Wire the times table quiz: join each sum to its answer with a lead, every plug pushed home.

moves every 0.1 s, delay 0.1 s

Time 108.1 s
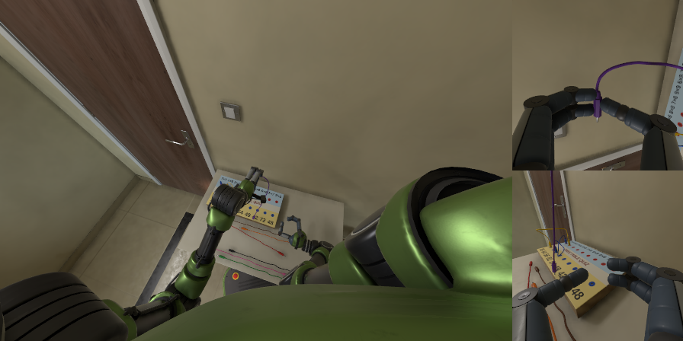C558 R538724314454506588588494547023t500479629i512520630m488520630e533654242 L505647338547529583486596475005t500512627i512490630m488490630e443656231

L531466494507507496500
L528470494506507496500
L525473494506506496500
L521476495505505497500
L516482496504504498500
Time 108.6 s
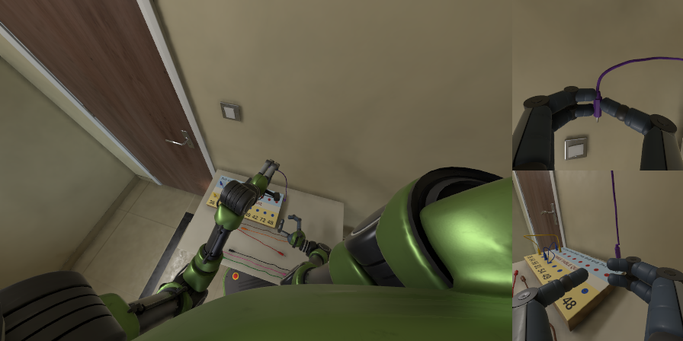C558 R539724316460500592591493540023t500479629i512520630m488520630e534654242 L518633336557517580490598486005t500512627i512490630m488490630e447656237

R500499499 L509489497
hold
hold
hold
hold
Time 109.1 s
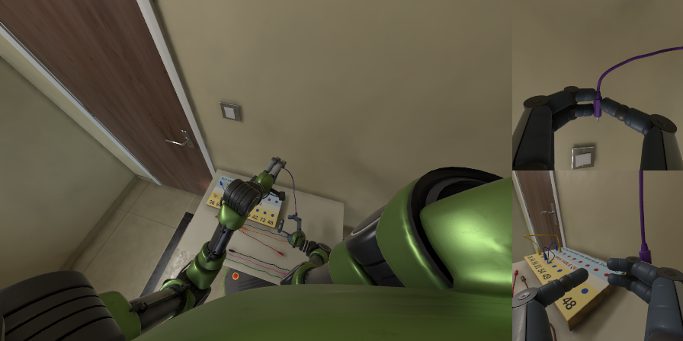C558 R539724316460500592591493540023t500479629i512520630m488520630e534654242 L523628335560514579491599489005t500512627i512490630m488490630e449656239

hold
hold
hold
hold
hold
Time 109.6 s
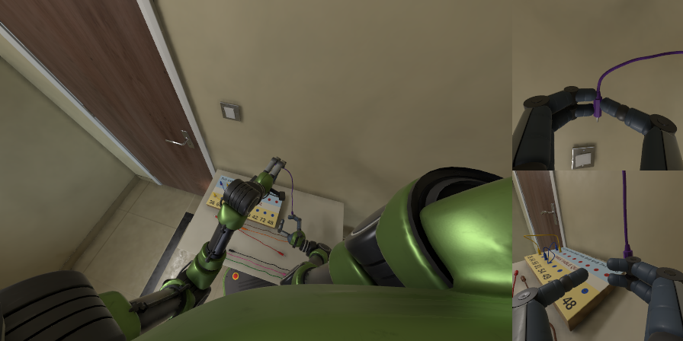C558 R539724316460500592591493540023t500479629i512520630m488520630e534654242 L523628335560514579491599489005t500512627i512490630m488490630e449656239

hold
hold
hold
hold
hold
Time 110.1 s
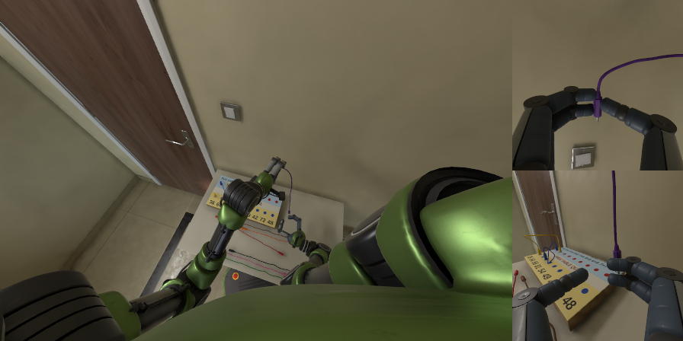C558 R539724316460500592591493540023t500479629i512520630m488520630e534654242 L523628335560514579491599489005t500512627i512490630m488490630e449656239

hold
hold
hold
hold
hold
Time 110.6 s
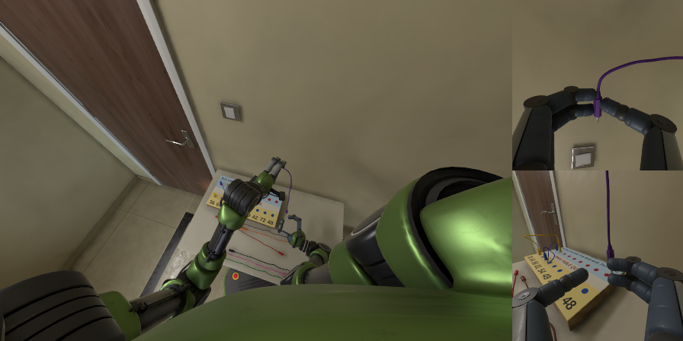C558 R539724316460500592591493540023t500479629i512520630m488520630e534654242 L523628335560514579491599489005t500512627i512490630m488490630e449656239

hold
hold
hold
hold
hold
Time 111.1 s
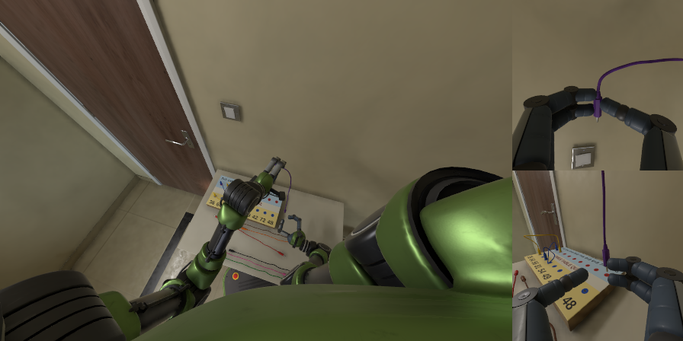C558 R539724316460500592591493540023t500479629i512520630m488520630e534654242 L523628335560514579491599489005t500512627i512490630m488490630e449656239

hold
hold
hold
hold
hold
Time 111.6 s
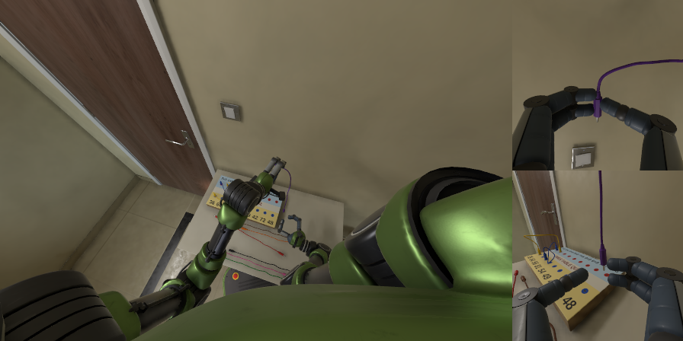C558 R539724316460500592591493540023t500479629i512520630m488520630e534654242 L523628335560514579491599489005t500512627i512490630m488490630e449656239

hold
hold
hold
hold
hold
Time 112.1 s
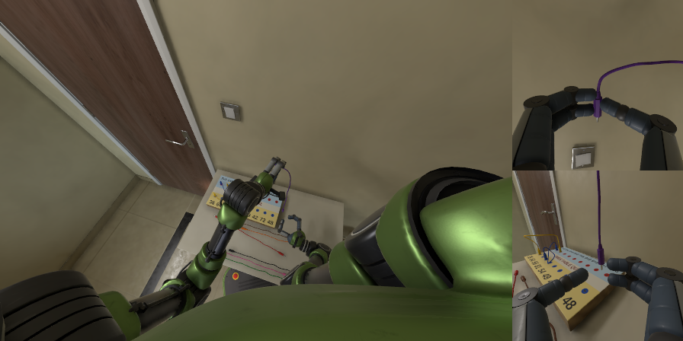C558 R539724316460500592591493540023t500479629i512520630m488520630e534654242 L523628335560514579491599489005t500512627i512490630m488490630e449656239

hold
hold
hold
hold
hold
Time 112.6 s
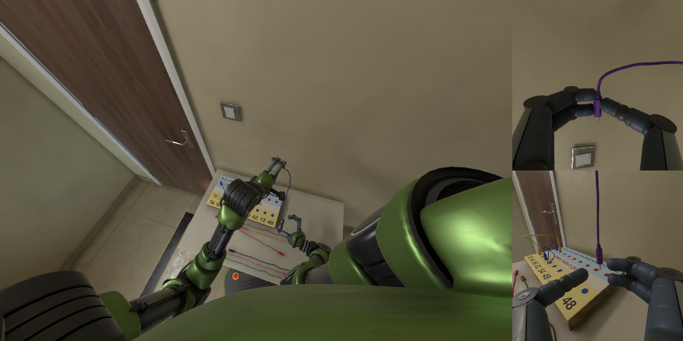C558 R539724316460500592591493540023t500479629i512520630m488520630e534654242 L523628335560514579491599489005t500512627i512490630m488490630e449656239

hold
hold
hold
hold
hold
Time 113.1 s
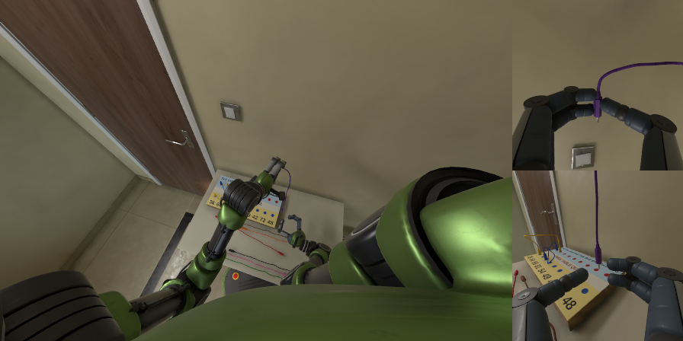C558 R539724316460500592591493540023t500479629i512520630m488520630e534654242 L523628335560514579491599489005t500512627i512490630m488490630e449656239

hold
hold
hold
R496496510501500497500
R492492520502500495500
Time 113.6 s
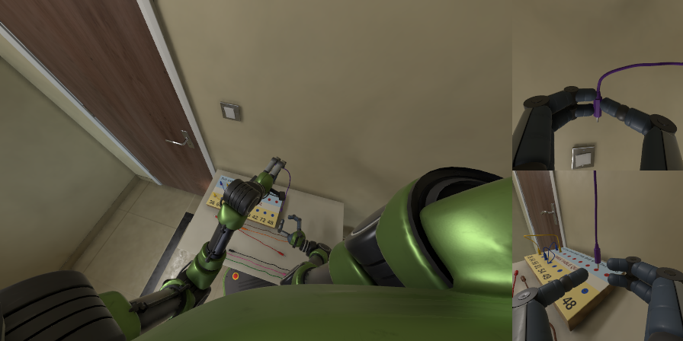C558 R539724316460500592591493540023t500479629i512520630m488520630e534654242 L523628335560514579491599489005t500512627i512490630m488490630e449656239

R488492528
R487494528502500498500
R489497523 L500499498
R492499517
hold
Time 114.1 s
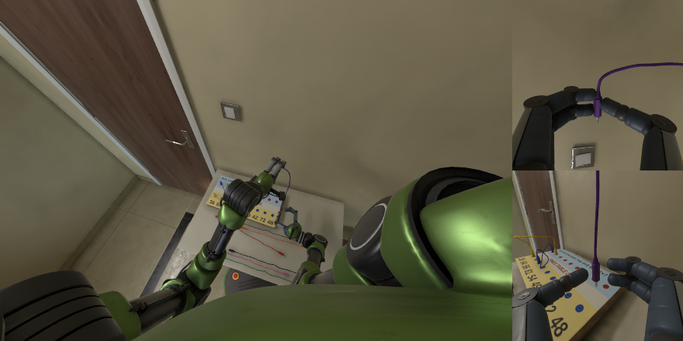C558 R534721327460500592591488540023t500479629i512520630m488520630e539654238 L523628335560514579491599489005t500512627i512490630m488490630e449656239

hold
hold
hold
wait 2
R499500500t500505500i500495500m500495500
R497500501
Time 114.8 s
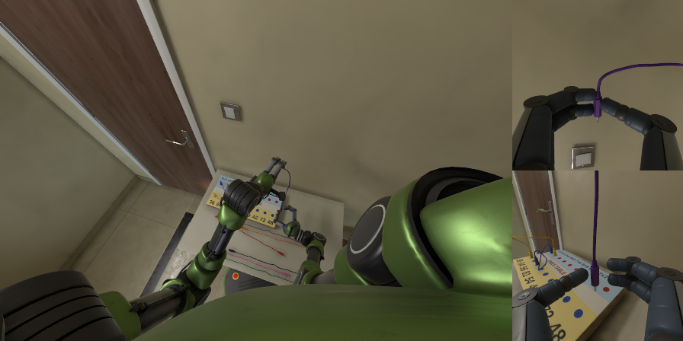C558 R534722328460500592591488540023t500480629i512520630m488520630e539654238 L523628335560514579491599489005t500512627i512490630m488490630e449656239

Rt500505500
Rt500505500i500495500m500495500
Rt500505500i500495500
Rt500505500i500495500m500495500
Rt500499500i500501500m500495500
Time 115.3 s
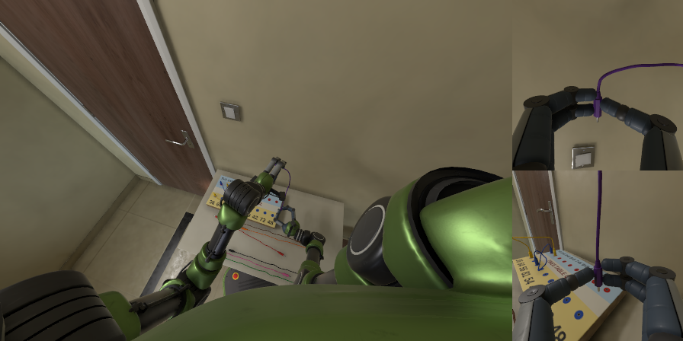C558 R533722328460500592591488540008t500487630i512513631m488513630e540654238 L523628335560514579491599489005t500512627i512490630m488490630e449656239

Rt500503498i500498499m500498499
Rt500507495i500495497m500497497
Rt500511493i500493496m500495496
Rt500509495
R499498499t500508495i500493497m500494497 L496501498500500499500
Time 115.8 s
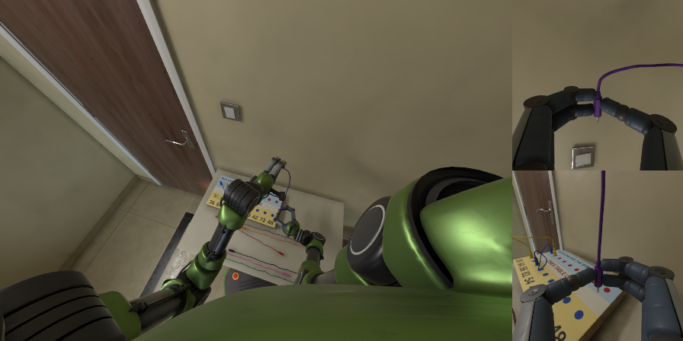C558 R533722328460500592591488540005t500489628i512512630m488512630e540654238 L523628335560514579491599489005t500512627i512490630m488490630e449656239

R497491501500499500500 L483509495499499497500
R494483503500498500500 L465520491498499495500
R487476507500495499500 L447532487496498492500
R480474511500493499500 L434540484495497490500
R475474515500491499500 L429544482495496487500
